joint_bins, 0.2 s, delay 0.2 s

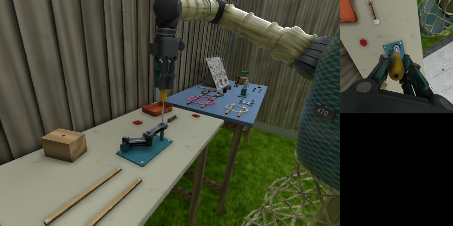R joints 124 50 64 120 -71 -81 -144, 621 -188 237, 0 0 -100, -45 89 0, 24. Torso joints 594. Camera 609 415 369, -2 -93 -38, -100 0 6

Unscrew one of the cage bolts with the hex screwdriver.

128 128 128 128 127 129 128 35 128
